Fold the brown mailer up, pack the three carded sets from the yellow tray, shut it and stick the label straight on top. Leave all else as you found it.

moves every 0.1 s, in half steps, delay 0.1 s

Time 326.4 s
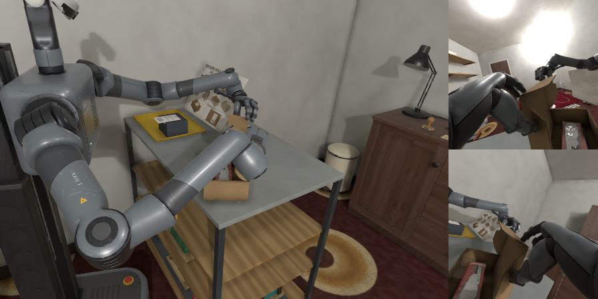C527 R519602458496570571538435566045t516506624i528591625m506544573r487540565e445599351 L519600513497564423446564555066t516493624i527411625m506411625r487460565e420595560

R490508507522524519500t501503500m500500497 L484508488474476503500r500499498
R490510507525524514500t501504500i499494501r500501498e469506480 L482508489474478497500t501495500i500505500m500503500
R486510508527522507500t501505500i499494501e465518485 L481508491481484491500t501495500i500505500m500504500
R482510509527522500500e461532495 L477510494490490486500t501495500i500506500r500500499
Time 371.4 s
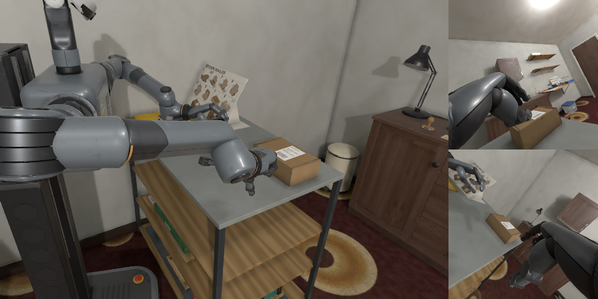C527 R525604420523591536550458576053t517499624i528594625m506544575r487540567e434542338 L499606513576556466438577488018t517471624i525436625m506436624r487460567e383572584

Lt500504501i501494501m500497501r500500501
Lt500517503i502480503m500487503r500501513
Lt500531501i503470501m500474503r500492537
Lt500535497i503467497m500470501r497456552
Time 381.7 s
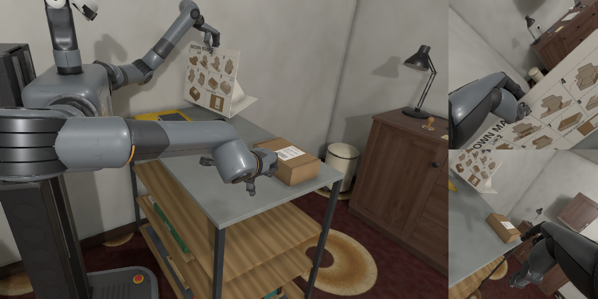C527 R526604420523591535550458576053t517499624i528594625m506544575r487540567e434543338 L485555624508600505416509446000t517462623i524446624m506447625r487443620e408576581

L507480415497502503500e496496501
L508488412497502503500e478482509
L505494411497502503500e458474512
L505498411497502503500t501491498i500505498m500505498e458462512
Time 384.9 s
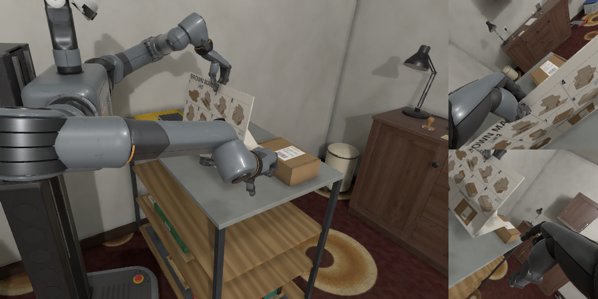C527 R526604420523591536550458576053t517499624i528594625m506544575r487540567e435542338 L494570515494600497413493451000t517463624i524447624m506448625r487443620e423550574

L499538498500508500500
L500546500500508500500
L500542500500508500500
L502532499
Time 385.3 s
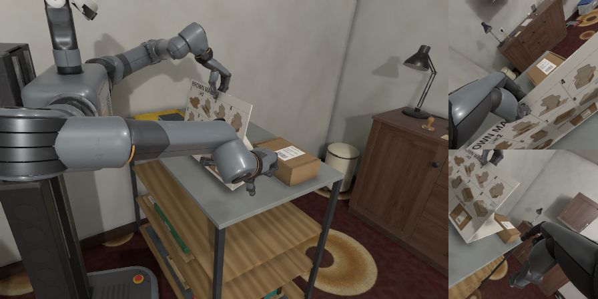C527 R526604420523591535550458576053t517499624i528594625m506544575r487540567e435542338 L494579515494600497411493456000t517463624i524447624m506448625r487443620e421554576

L505522503
L510516507499500502500
L520510513497500505500
L528512517496500507500
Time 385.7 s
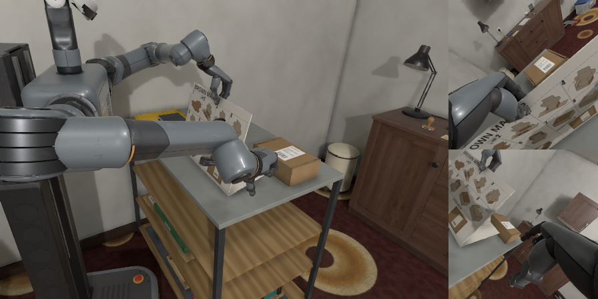C527 R526604420523591536550458576053t517499624i528594625m506544575r487540567e435542338 L497583516492600496410491456000t517463624i524447624m506448624r487443620e421556576

L535514519496500507500
L535516519496500507500
L535516519496500507500e511502495
L532518518496500507500
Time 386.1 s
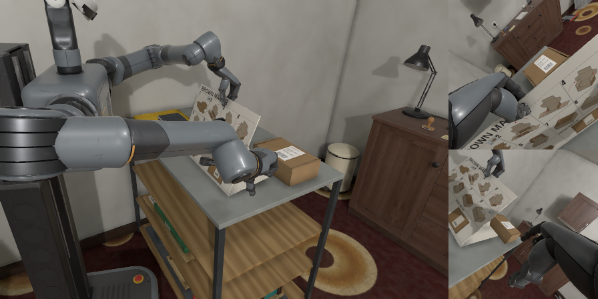C527 R526604420523591535550458576053t517499624i528594625m506544575r487540567e435542338 L505586521485599493411484457000t517462624i524447624m506448625r487443620e424557575

L530516516496500507500
L528516517498500507500
L528514517497500505500
L515510510
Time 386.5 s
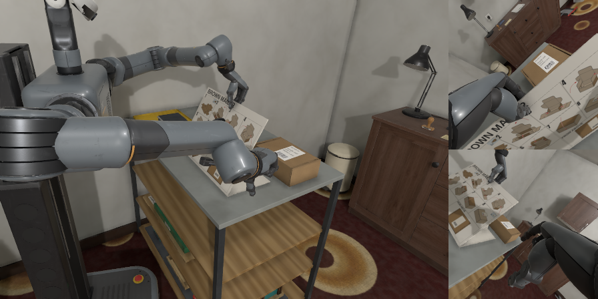C527 R526604420523591535550458576053t517499624i528594625m506544575r487540567e434543338 L511590524480597490412478458000t517463624i524447625m506448625r487443620e427559573

L505502503
hold
hold
Lt500493498i500503499m500504498
L500502500t500498499i500501499m500501499
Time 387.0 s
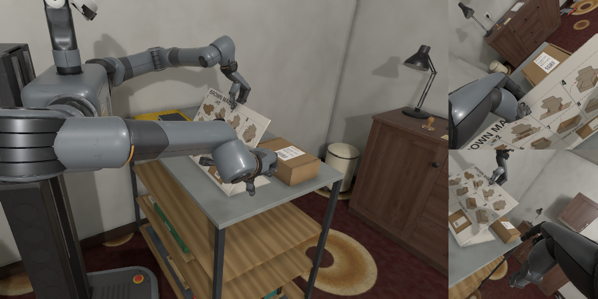C527 R526604420523591536550458576053t517499624i528594625m506544575r487540567e434543338 L512590524480597490412478458000t517463624i524446625m506448625r487443620e428559573

Lt500501500i500499500m500499500r500499500
Lt500501500i500499500m500499500r500498500
Lt500502500i500498500m500498500r500497500
Lt500502500i500497500m500497500r500497500
Lt500505500i501494500m500493500r499494500
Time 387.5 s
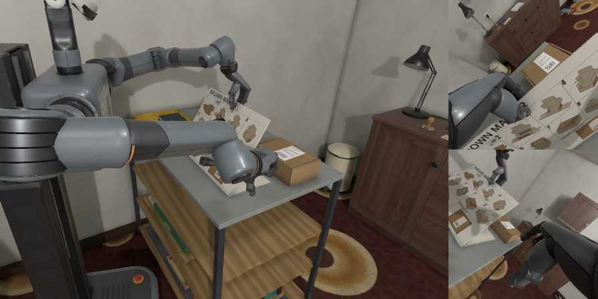C527 R526604420523591536550458576053t517499624i528594625m506544575r487540567e434543338 L512590524480597490412478458004t517466624i524444624m506445625r486440620e428559573

Lt500510500i501489500m500487500r499489501
Lt500514500i501485500m500485500r499485501
Lt500512500i501486500m500486500r499488500
hold
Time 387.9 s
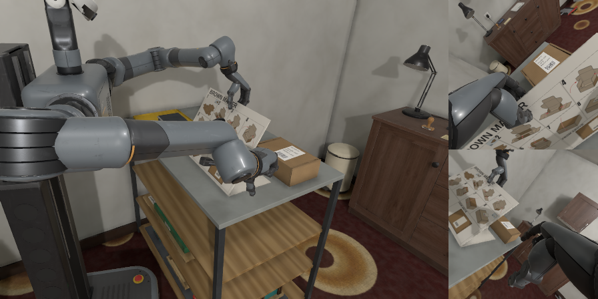C527 R526604420523591536550458576053t517499624i528594625m506544575r487540567e434543338 L512590524480597490412478457033t517478624i526429624m506429625r485426621e428559573

Lr500499500
hold
hold
L500496500t500502500i500498500m500498500r500499500
L500476500t500506500i501494500m500494500r499494500
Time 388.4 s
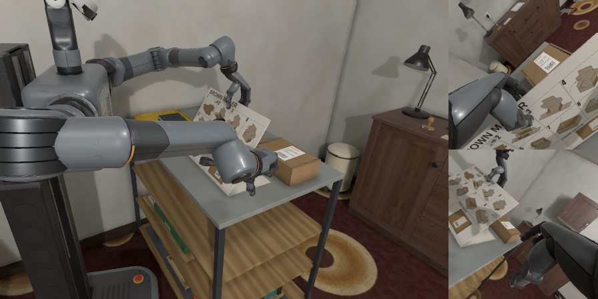C527 R526604420523591536550458576053t517499624i528594625m506544575r487540567e434543338 L512590524480597490412478457040t517482624i526425624m506425625r485425621e428559573

L500452500
L498442501
L496442501r500499500
L486450508t500505500i500496500m500495500r500496500
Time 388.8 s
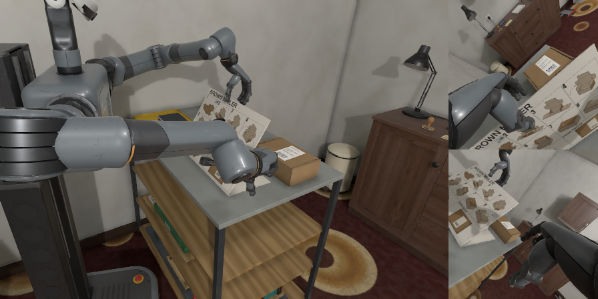C527 R526604420523591536550458576053t517499624i528594625m506544575r487540567e434543338 L511580525480597490412478457051t517487624i527419624m506419625r484419621e429555572

L473458514
L450464523
L430466533m500499500
L421466537502500499500e420474532
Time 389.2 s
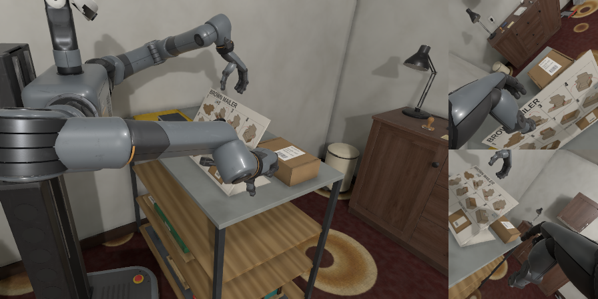C527 R526604420523591536550458576053t517499624i528594625m506544575r487540567e434543338 L503571528480598490412478458059t517491624i527416624m506415625r484415621e420552576

L419464538
L419464536500500500500
L426470534
L456482521
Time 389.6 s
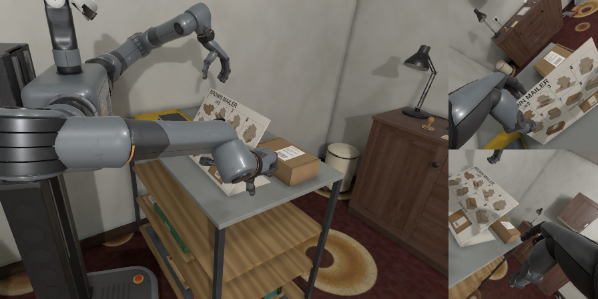C527 R526604420523591536550458576053t517499624i528594625m506544575r487540567e435543338 L486564537482598491412479457060t517492624i527416624m506415625r484415621e401546580

L485494506
hold
hold
hold
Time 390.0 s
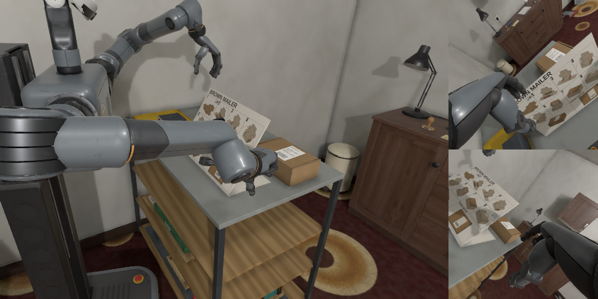C527 R526604420523591536550458576053t517499624i528594625m506544575r487540567e435542338 L482562538481598491412479457060t517492624i527416624m506415625r484415621e399545581

hold
L499498502
hold
hold
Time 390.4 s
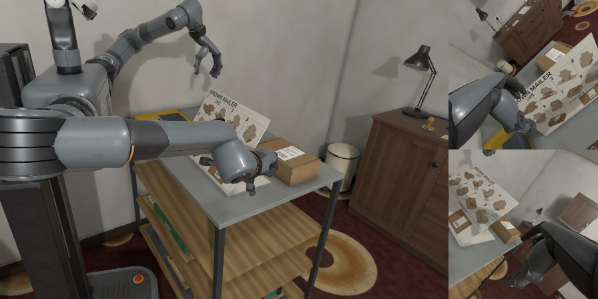C527 R526604420523591536550458576053t517499624i528594625m506544575r487540567e434542338 L482562539481598491412479457060t517492624i527416624m506415625r484415621e399545581

hold
L498500501
hold
hold
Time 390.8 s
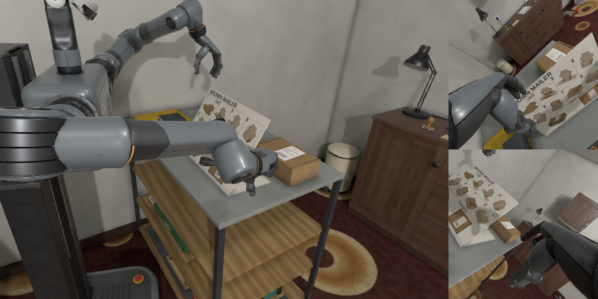C527 R526604420523591536550458576053t517499624i528594625m506544575r487540567e434542338 L482562539481598491412479457060t517492624i527416624m506415625r484415621e399545581

hold
hold
hold
hold
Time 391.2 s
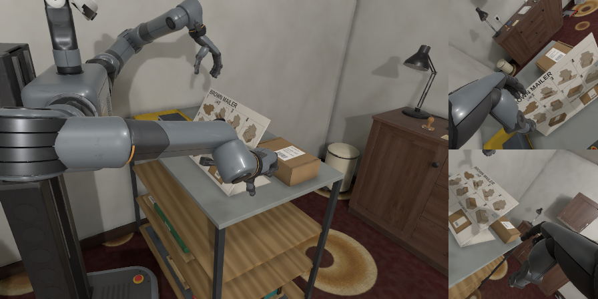C527 R526604420523591536550458576053t517499624i528594625m506544575r487540567e435542338 L482562539481598491412479457060t517492624i527416624m506415625r484415621e399545581

hold
hold
hold
hold
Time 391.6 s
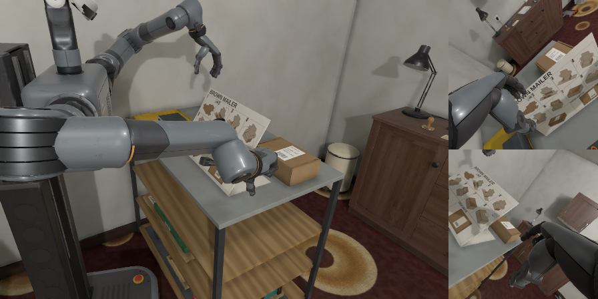C527 R526604420523591536550458576053t517499624i528594625m506544575r487540567e435542338 L482562539481598491412479457060t517492624i527416624m506415625r484415621e399545581

done
